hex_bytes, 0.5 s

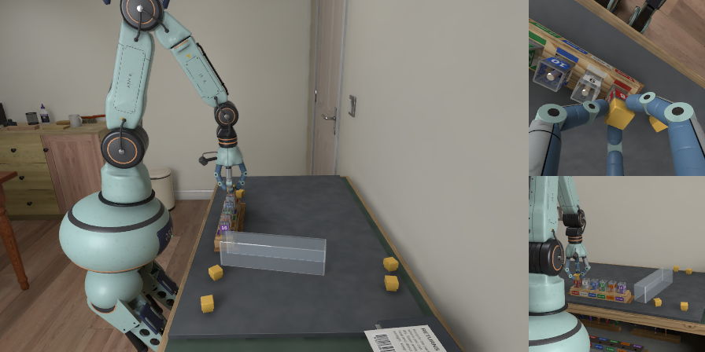R -118 432 1025, 1 100 4, -2 -4 100, 26, tips 0 -18 143, 21 8 145, -20 8 145. Base. Camera 529, -1 36 93, 100 2 0

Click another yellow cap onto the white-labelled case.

7E388E67C80F7FD8B1CB98008008008008008007F4802803800800800
